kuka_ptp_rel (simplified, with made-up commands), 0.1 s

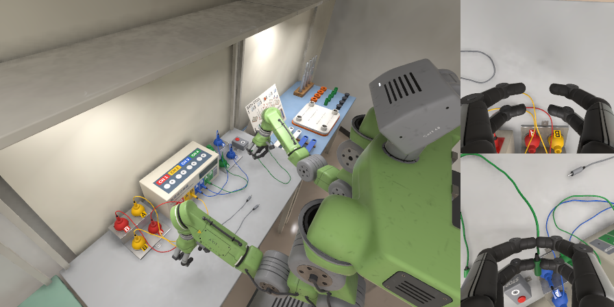R joints 24 -8 73 47 69 -142 -31, 513 -333 115, 11 18 -98, 39 90 21, 0, tips 18 -7 130, 18 5 130, -18 10 129, -18 -11 129. L joints 8 -33 89 55 56 -143 -42, 444 248 100, 0 0 -100, 0 100 0, 33, tips 18 25 131, 18 -25 130, -18 -25 130, -18 25 130. Torso joints 699. Base. Camera 122 502 977, 40 -61 -68, -82 -58 3

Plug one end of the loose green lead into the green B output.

R: PTP_REL {A1 -2.44, A2 -1.71, A3 0.53, A4 0.81, A5 1.38, A6 1.36, A7 -0.60}
R: GRIP(0.6)
L: GRIP(33.1)
